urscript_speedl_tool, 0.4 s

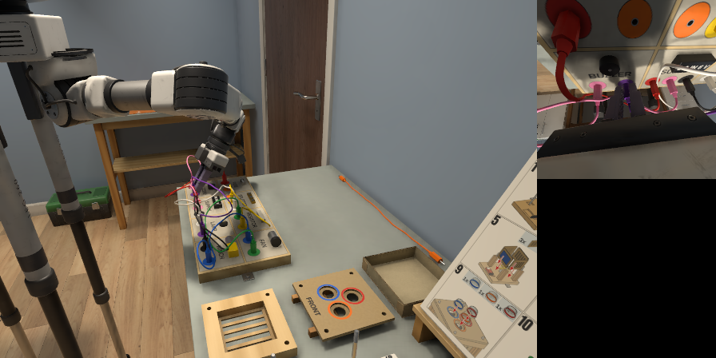R -224 437 887, -49 81 -31, 53 0 -85, 12. Base. Camera 1285, -1 43 90, 100 3 0

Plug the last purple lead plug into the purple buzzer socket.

speedl(in_tool([0.007, -0.001, 0.012, 0.00, 0.01, 0.00]), a=5)
rq_move(255)
set_base([0.000, 0.000, 0.000])
